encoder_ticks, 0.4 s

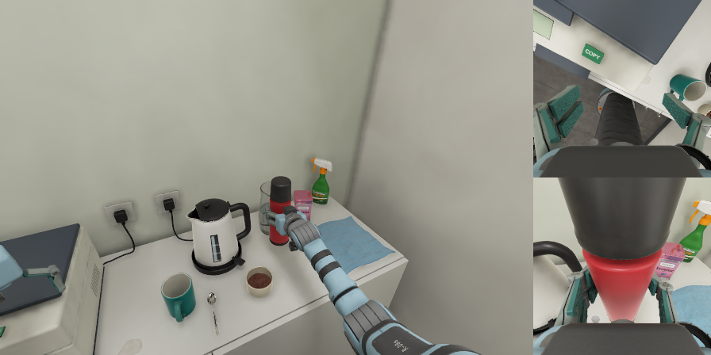R joints 28 25 71 6 -34 18, 629 -448 181, 88 -29 -37, -31 -95 0, 68. L joints 73 -1 43 1 -113 25, 564 192 255, 3 -3 -100, 39 -92 4, 120. Torso joints 401. Camera 97 -50 706, 72 -47 -50, -54 -84 0
2369,2335,2855,2117,1661,2248,68,2873,2031,2538,2064,757,2329,120,401

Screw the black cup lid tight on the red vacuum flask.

2336,2344,2928,2142,1627,2233,58,2920,2012,2519,2085,757,2658,103,401
